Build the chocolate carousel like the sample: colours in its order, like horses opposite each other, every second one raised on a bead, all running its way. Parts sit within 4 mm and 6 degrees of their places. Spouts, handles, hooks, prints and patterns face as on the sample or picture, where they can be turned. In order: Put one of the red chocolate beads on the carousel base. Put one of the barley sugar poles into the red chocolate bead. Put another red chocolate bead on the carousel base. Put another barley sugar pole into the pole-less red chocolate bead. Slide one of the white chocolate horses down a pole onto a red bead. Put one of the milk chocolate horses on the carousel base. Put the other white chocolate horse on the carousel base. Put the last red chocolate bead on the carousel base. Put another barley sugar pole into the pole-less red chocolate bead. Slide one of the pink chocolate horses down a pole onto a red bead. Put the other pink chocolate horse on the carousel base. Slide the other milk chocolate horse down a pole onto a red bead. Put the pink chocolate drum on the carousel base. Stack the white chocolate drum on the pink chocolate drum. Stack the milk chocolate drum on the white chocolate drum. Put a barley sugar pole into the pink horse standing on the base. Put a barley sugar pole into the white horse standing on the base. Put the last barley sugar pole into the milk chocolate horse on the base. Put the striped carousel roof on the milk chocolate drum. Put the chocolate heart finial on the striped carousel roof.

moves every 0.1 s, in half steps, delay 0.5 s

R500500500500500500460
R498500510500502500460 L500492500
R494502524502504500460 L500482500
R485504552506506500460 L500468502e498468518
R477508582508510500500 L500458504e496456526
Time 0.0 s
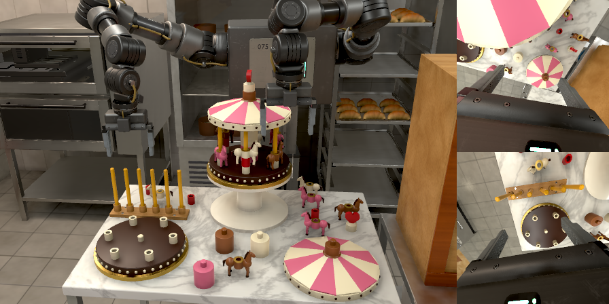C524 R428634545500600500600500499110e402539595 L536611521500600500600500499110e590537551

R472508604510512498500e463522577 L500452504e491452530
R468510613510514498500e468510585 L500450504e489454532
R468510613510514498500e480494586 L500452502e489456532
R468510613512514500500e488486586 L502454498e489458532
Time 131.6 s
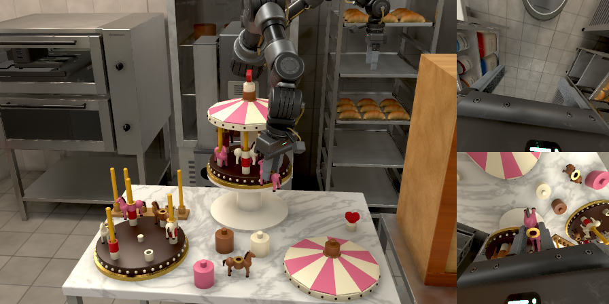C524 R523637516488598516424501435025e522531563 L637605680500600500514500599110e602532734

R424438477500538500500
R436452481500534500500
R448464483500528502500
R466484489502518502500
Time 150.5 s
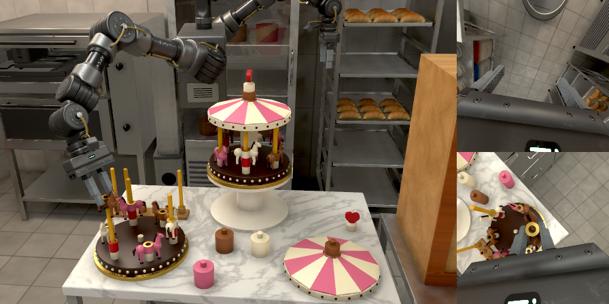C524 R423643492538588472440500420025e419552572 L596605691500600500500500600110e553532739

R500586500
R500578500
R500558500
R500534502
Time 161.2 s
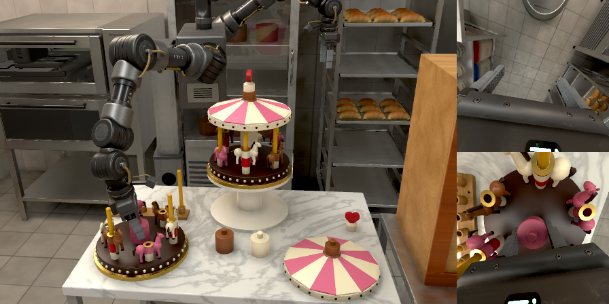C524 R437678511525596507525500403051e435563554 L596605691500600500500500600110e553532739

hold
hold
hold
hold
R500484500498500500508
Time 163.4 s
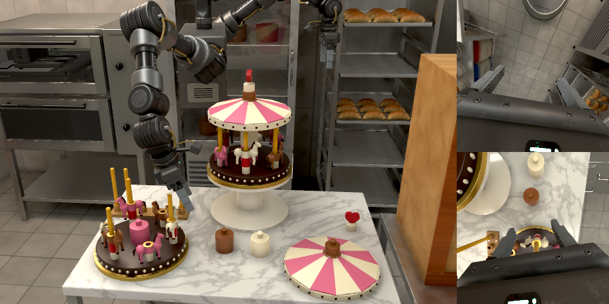C524 R475654509537593505514500401072e444545558 L596605691500600500500500600110e553532739

R594544492500510490500
R574560493500508492500
R548566497
R526560496498502498500
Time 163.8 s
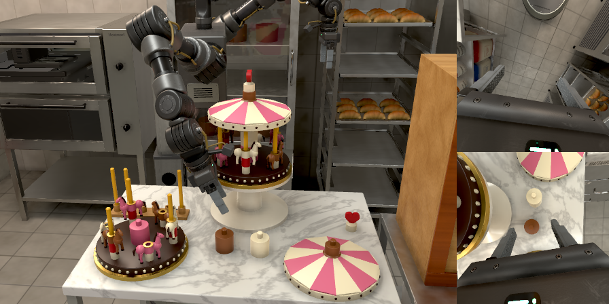C524 R498655508543590503507500400072e449548553 L596605691500600500500500600110e553532739

R510544500
R502526502
R498512502
hold
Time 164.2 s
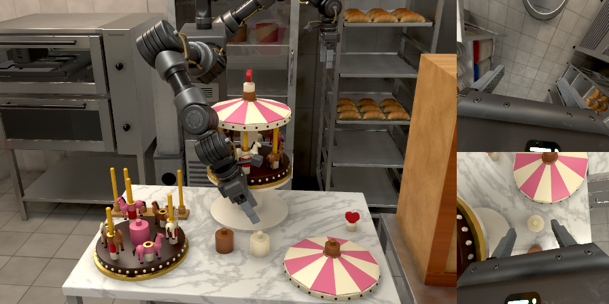C524 R517663507549587500500500400072e456558547 L596605691500600500500500600110e553532739

hold
hold
R498514500
R498530500502500498500
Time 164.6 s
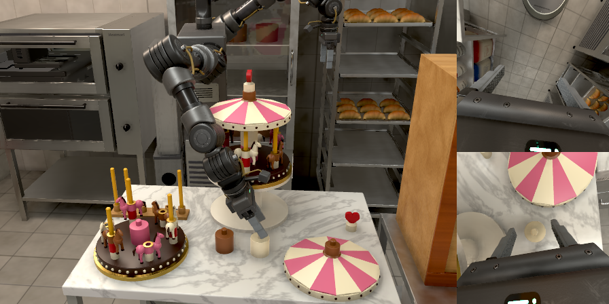C524 R521673506550587500499500400072e460565543 L596605691500600500500500600110e553532739

R498550502
R500560500
R500552500
R500534500
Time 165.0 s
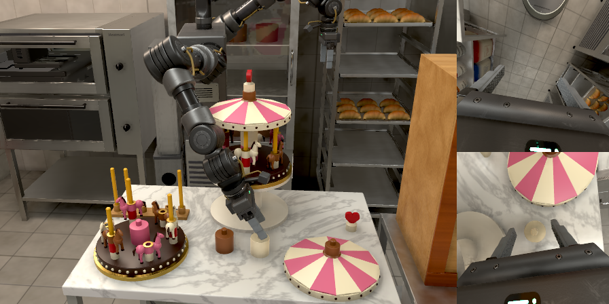C524 R521674506550587499499500400072e460566543 L596605691500600500500500600110e553532739

R500516502
R498504502
hold
R500498500498500500477
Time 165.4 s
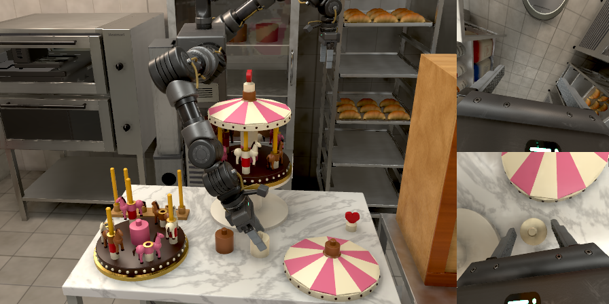C524 R520684506550586500500501400072e463572541 L596605691500600500500500600110e553532739

R500500500
hold
hold
hold
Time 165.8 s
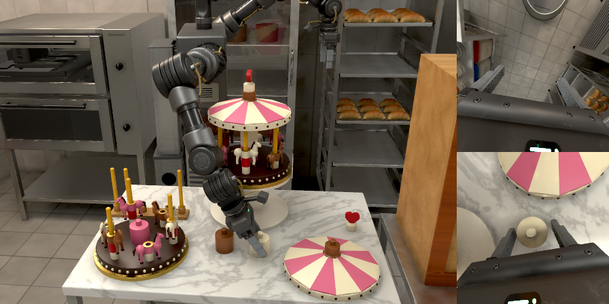C524 R520687506550586500499501400072e465575540 L596605691500600500500500600110e553532739

hold
R500498500500500500496
hold
hold
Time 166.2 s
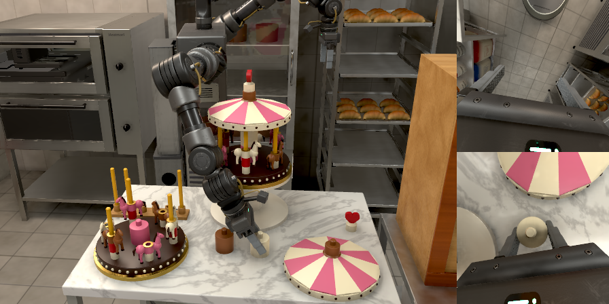C524 R520687506550586500499500400051e464575540 L596605691500600500500500600110e553532739

R500484502
R498464500502502500500e478478510
R486432494502510500500
R476412486500520500500
R462420477500528500500
R454442473500534500500
R451466469500538500500
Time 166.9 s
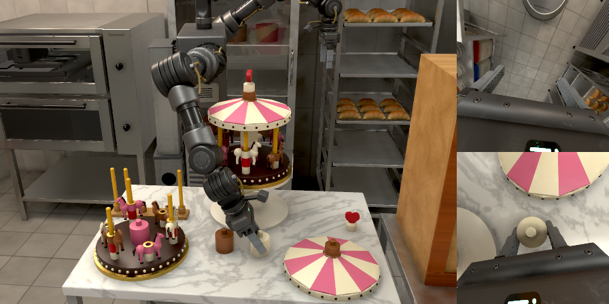C524 R521685506550586500499500400051e464575540 L596605691500600500500500600110e553532739

R449478467500540500500
R449482467500540500500
R447482469500540500500
R445482469498540500500
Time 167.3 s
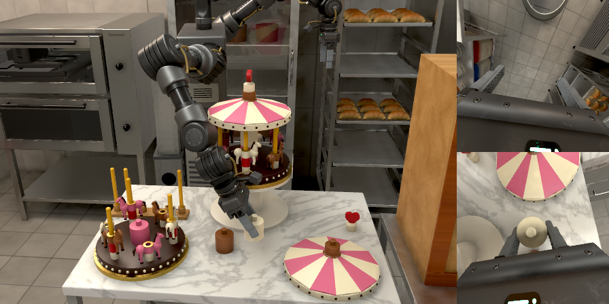C524 R515670503550587492484500401051e456564544 L596605691500600500500500600110e553533739

R447482471498540500500
R447480471500540500500
R448482473500540500500e478492514
R448482477500540500500
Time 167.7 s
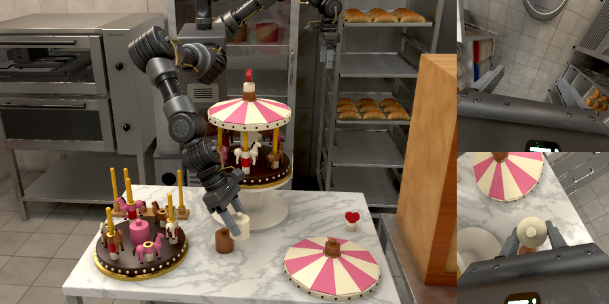C524 R505666495545587479457501410051e450560548 L596605691500600500500500600110e553533739

R448482483500540500500
R446480487500540500500
R448482491500540500500
R448482495500540502500
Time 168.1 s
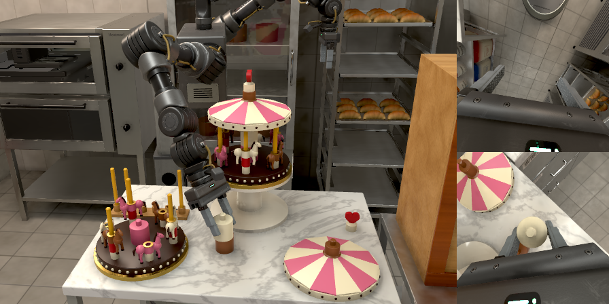C524 R494662489538586467434500425051e445557551 L596605691500600500500500600110e553533739

R448482501500540502500
R450482505500540500500
R448480509500540500500
R450482515500538500500
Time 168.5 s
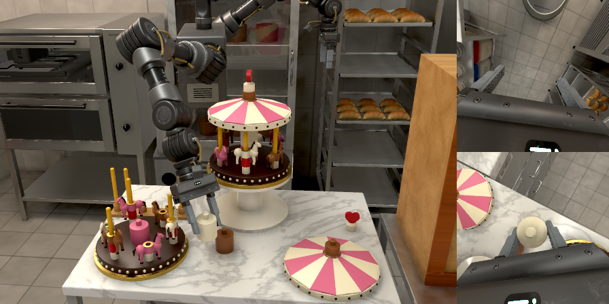C524 R483659485527586458415501447051e441555554 L596605691500600500500500600110e553532739

R450480519500540500500
R452482525500540500500
R452482527500540500500
R451482531500540502500
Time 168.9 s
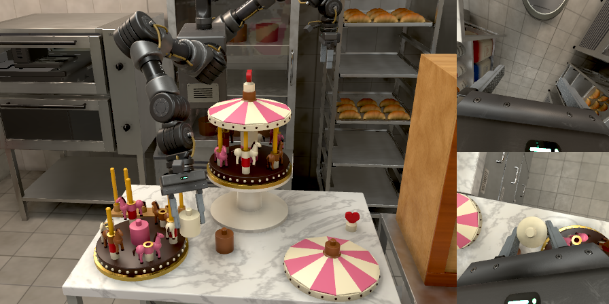C524 R473656485514587452404501473051e439552556 L596605691500600500500500600110e553532739

R451482535500540502500
R451482539500538500500e492482518
R451482541500540500500
R451482539500540500500
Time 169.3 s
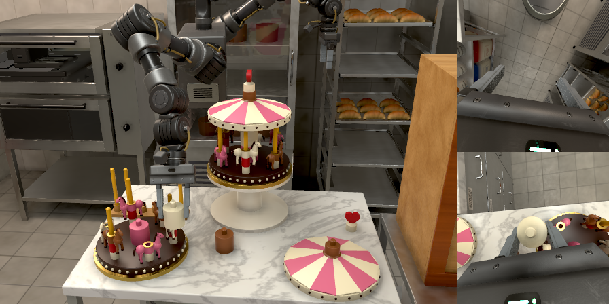C524 R463652489500586450400501501051e437547560 L596605691500600500500500600110e553532739

R453482539500540500500
R453486539500540500500
R453492541500540500500
R455516539502538500500
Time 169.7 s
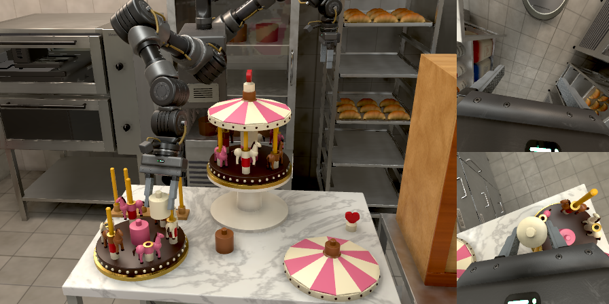C524 R452649496486586452404501528051e437543563 L596605691500600500500500600110e553532739

R459540535500534500500
R472560524500524500500
R486562514500512502500
R494548506
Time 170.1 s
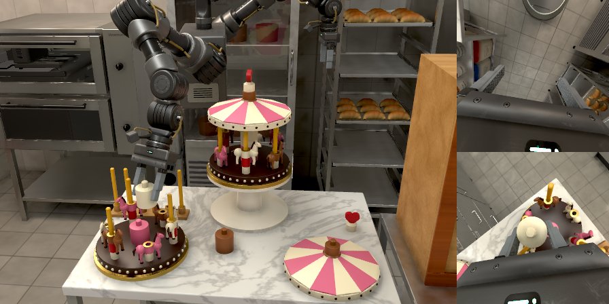C524 R442645503473586457416501555051e436539566 L596605691500600500500500600110e553532739

R500530502
R500512502
hold
hold
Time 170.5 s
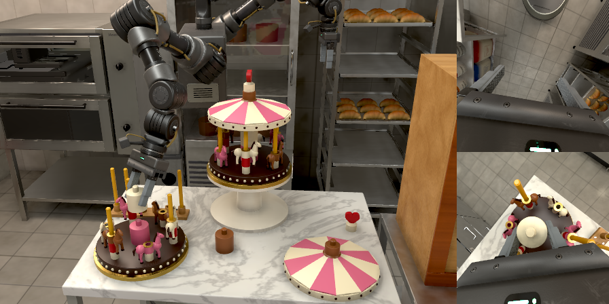C524 R435654509465586464429501570051e437542563 L596605691500600500500500600110e553532739

hold
hold
R502506502
R502514502502502498500
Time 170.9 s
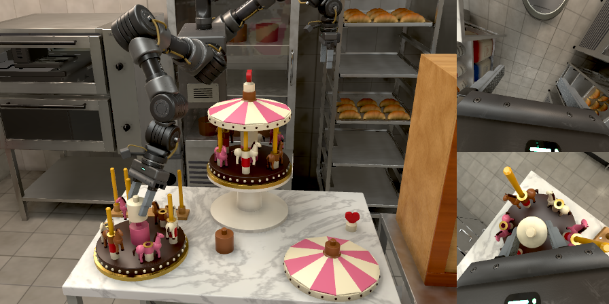C524 R435660510464586464430500571051e437548560 L596605691500600500500500600110e553532739

R500520502
R500520500500500500500
R500518500
R500516502
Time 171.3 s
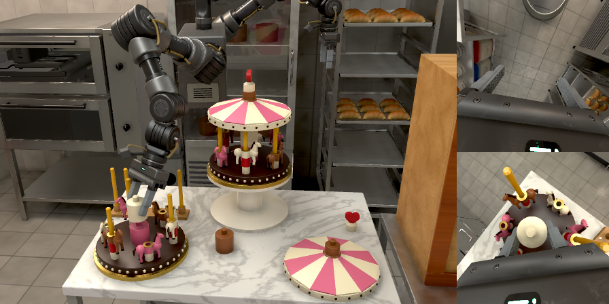C524 R435660510464586464430500571051e437548560 L596605691500600500500500600110e553532739

R500508502
R500502502
hold
hold
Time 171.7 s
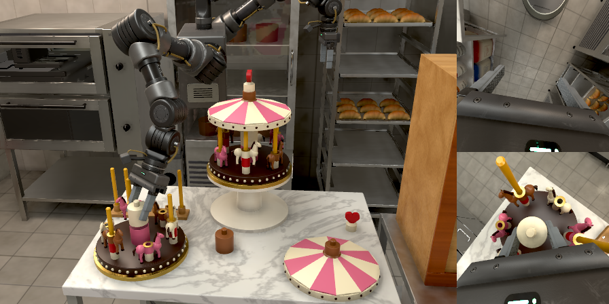C524 R435664510464587465430500571051e438550558 L596605691500600500500500600110e553532739

hold
R500500500500500500513
hold
hold
hold
